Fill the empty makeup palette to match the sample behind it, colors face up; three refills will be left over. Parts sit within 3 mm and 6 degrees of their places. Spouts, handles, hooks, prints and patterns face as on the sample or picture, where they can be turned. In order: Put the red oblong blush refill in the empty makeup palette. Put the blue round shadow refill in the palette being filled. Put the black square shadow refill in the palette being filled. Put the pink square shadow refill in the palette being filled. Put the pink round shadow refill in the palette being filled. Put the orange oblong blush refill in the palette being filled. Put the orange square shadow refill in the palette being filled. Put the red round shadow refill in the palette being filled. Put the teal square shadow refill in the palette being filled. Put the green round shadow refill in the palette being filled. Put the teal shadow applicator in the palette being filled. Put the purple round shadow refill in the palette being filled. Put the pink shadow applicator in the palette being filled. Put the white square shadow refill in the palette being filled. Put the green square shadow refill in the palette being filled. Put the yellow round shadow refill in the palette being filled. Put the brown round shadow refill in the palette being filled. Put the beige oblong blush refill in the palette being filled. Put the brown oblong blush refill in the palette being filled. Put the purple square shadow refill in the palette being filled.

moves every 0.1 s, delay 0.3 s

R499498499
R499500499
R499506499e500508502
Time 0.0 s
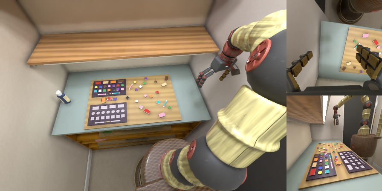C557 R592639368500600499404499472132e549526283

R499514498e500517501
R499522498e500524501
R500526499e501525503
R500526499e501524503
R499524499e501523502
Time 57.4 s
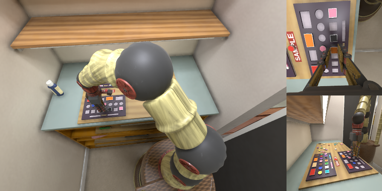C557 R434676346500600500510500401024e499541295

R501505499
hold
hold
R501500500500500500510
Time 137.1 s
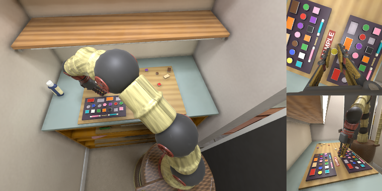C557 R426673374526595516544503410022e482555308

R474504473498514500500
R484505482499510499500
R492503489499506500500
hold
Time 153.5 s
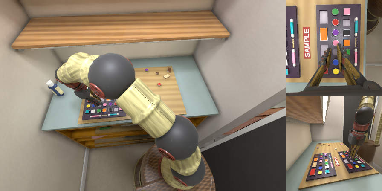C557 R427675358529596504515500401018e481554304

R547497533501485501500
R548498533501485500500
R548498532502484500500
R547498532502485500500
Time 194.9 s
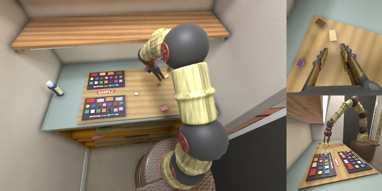C557 R530674413541588525547503412042e523545318

R512502506
R505500502
hold
hold
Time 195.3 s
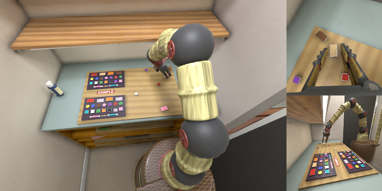C557 R542676419542586528551503414042e528547322

hold
R500502501500499502500
R500505503499499503500
R501509503498499502500
R500510502497500501500
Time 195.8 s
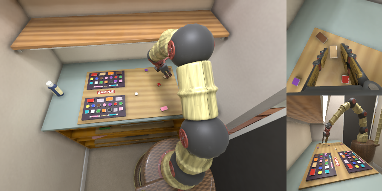C557 R542676420543586529551503414042e528547322

R500508500496500500500
R500505499497500500484
R501503499
hold
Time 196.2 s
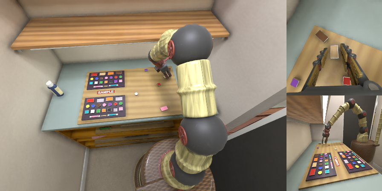C557 R542680421540587527552502415042e528549325

R501499499
hold
hold
R500499499500500500492
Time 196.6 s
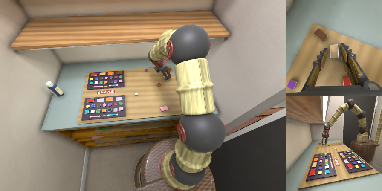C557 R542682421540588524552500415040e528550327

hold
hold
hold
hold
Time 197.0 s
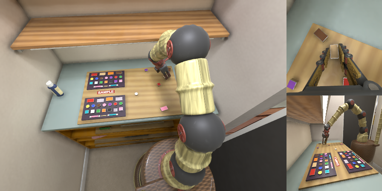C557 R542682421540588525552500415028e528551327

hold
R501492499503500500500
R500485498506500501500
R495479495507501501500
R488479491505502501500
R476482488502503501500
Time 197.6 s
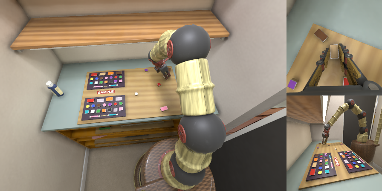C557 R542682421540588525552501415028e528550326

R464487484500504502500
R454493479498505502500
R448496476496505502500
R446498475494505502500
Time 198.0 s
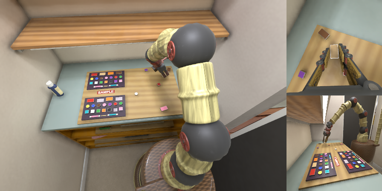C557 R535674418540587531549508413028e527546320

R445499476494505503500
R446500475495506503500
R446500474496506503500
R446499474497506502500
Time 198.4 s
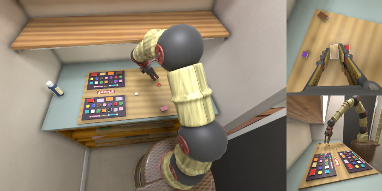C557 R518672410540588525544505410028e519545317

R446499474498505502500
R446500474498505503500
R446499475499506503500
R446499475499506503500
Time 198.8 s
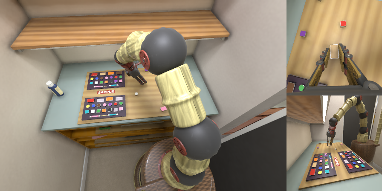C557 R493673399540590516535501406028e510546315

R446499474499506502500
R446498474499505502500
R446498474499505502500
R446498475499506502500
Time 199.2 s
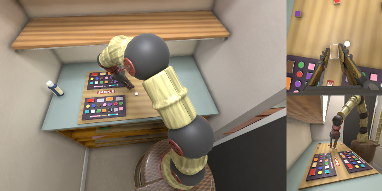C557 R475673390538591513529502404028e501548313

R447499474499506502500
R446499474499506502500
R448499474499505502500
R453501477499505502500
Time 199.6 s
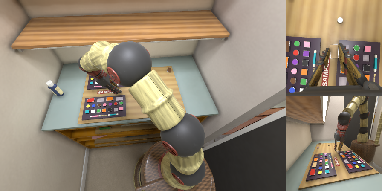C557 R450672379538592509520501402028e490552312

R461503481499505502500
R472505487499504502500
R483504492
R493501496
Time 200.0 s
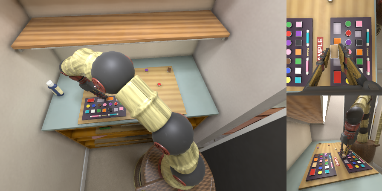C557 R430673369537593506513501401028e480557310

R499499498
R501498499500501501500
hold
hold
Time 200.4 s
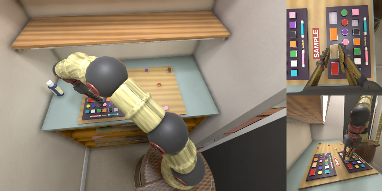C557 R424675366536593504511500401028e475561310

R502502500
R502506500
R502508500
R502505500
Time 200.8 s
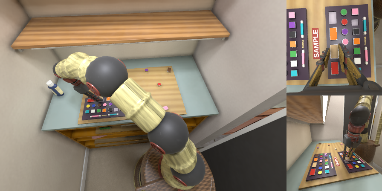C557 R423675366536593504510500400028e475561310

R502502500
R503501499
hold
R502500499
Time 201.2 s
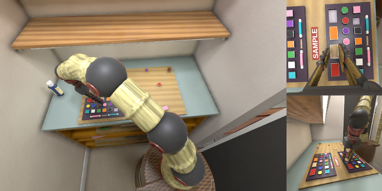C557 R424678367536593504510500400028e475562310

hold
hold
hold
hold
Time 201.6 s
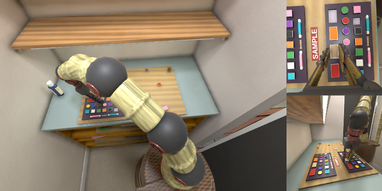C557 R424679367536593504510500400028e475562311

hold
R502498499
hold
hold
R502498499500500499510
R502498499500500499505
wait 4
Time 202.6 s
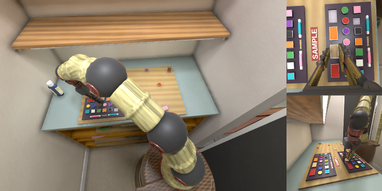C557 R424679366536593504510500401028e475562311

R501495500
R501489499
R504483501500499501500
R510482503500497501500
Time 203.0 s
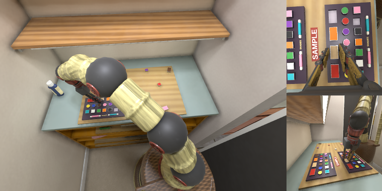C557 R424679366536593504510500401033e474562311

R520486509500494501509
R531493516500491501500
R541497523501488501500
R549498526501487501500
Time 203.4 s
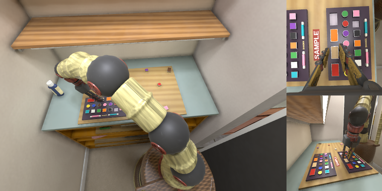C557 R425675367536593504511500401033e477559310

R553498528501486501500
R554497529501486500500
R554498529502486500500
R553498529502486500500
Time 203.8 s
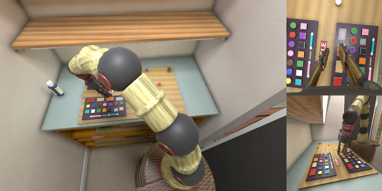C557 R440673375533594510526501404036e486553310

R554498528502486500500
R554498529502486499500
R554497529503486499500
R554498529503486499500
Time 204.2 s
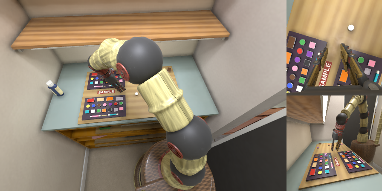C557 R461673387529594517545502411042e498548311

R554498529503486498500
R554498529503486498500
R554498529503486498500
R554498530503486498500
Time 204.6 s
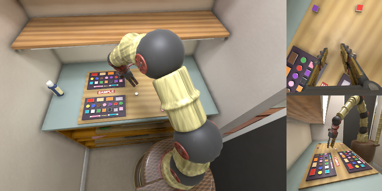C557 R482673399525594525561504421042e509544311

R555498529503486497500
R554498530503486497500
R554498529504486497500
R554498529505486497500
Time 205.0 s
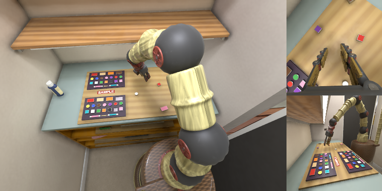C557 R500673409522592531574505433042e519542313

R555499529506487497500
R555500529506487496500
R552502527506487496500
R545503524505488496500
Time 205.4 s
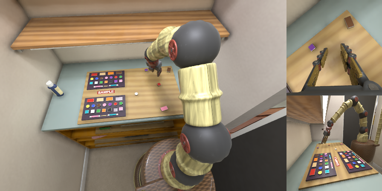C557 R524673422517590540587505452042e528543317

R535503519503490496500
R523504514501493496500
R513502508500496498500
R505500503500498499500
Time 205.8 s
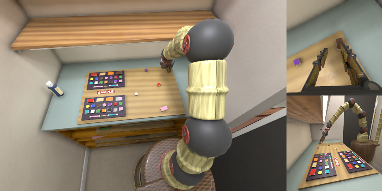C557 R544675433513586549595504468042e537544322

hold
hold
hold
hold
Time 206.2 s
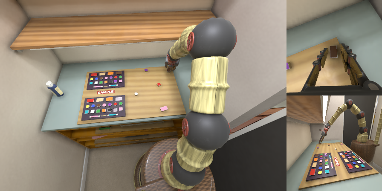C557 R550677437512586550597501475042e541545325

hold
R499499499
R498499499
hold
hold
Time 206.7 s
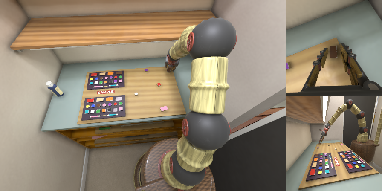C557 R550677437512586550597501476042e541546325

R500498499
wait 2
R500502500499499500500
R499505502499498501500
R499508502498499501500
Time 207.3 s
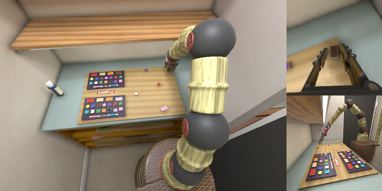C557 R550677437512586550597501476042e541546325

R500509500498500500500
R500507499497500500500
R499505499498500500484
R499502500499500500500
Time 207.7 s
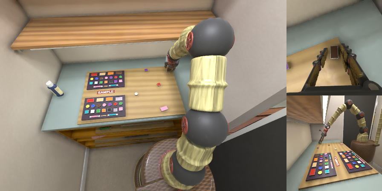C557 R550679438511587549597501477042e541547328

R500501499
hold
hold
R499498498500500500484
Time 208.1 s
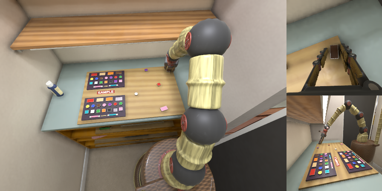C557 R549682438511588546597500477042e541548330

hold
hold
hold
R500499499500500500492
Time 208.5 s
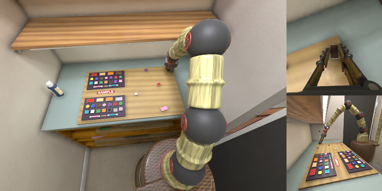C557 R550682438511588546597500477028e541548330

hold
hold
R500492499503500500500
R499485498505500500500
